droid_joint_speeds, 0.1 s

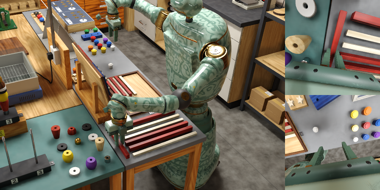R joints 122 84 -90 127 153 -132 94, 367 -371 160, 0 0 -100, 0 -100 0, 60. L joints 82 27 -44 48 99 -130 -33, 654 337 25, -1 0 -100, -100 0 1, 15. Torso joints 248. Base. Camera 1143 1408 1101, -40 -72 -57, -88 47 3

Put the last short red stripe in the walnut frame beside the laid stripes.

[0.00, 0.00, 0.00, 0.00, 0.00, 0.00, 0.00, 0.46, 0.10, 0.03, 0.00, 0.05, 0.19, -0.23, 0.17, 1.00, 0.000, 0.000, 0.000, 0.00]
